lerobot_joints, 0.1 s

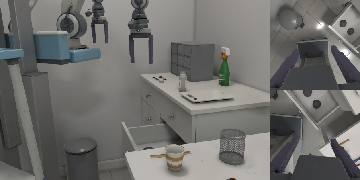R joints 67 14 133 0 33 -67, 396 -463 555, 0 0 -100, 0 -100 0, 80. L joints -38 21 104 0 55 38, 606 -67 625, 0 0 -100, 0 -100 0, 80. Torso joints 821. Camera -513 -1001 692, 82 52 -24, 53 -85 -3
{"right_j1.pos": 67.4, "right_j2.pos": 13.7, "right_j3.pos": 133.2, "right_j4.pos": 0.0, "right_j5.pos": 33.1, "right_j6.pos": -67.4, "right_grip.pos": 100, "left_j1.pos": -37.7, "left_j2.pos": 21.2, "left_j3.pos": 103.6, "left_j4.pos": 0.0, "left_j5.pos": 55.2, "left_j6.pos": 37.7, "left_grip.pos": 100, "t1.pos": 820.8}

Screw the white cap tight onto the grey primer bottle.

{"right_j1.pos": 67.4, "right_j2.pos": 14.7, "right_j3.pos": 133.5, "right_j4.pos": 0.0, "right_j5.pos": 31.8, "right_j6.pos": -67.4, "right_grip.pos": 100, "left_j1.pos": -37.7, "left_j2.pos": 21.7, "left_j3.pos": 104.2, "left_j4.pos": 0.0, "left_j5.pos": 54.1, "left_j6.pos": 37.7, "left_grip.pos": 100, "t1.pos": 794.9}
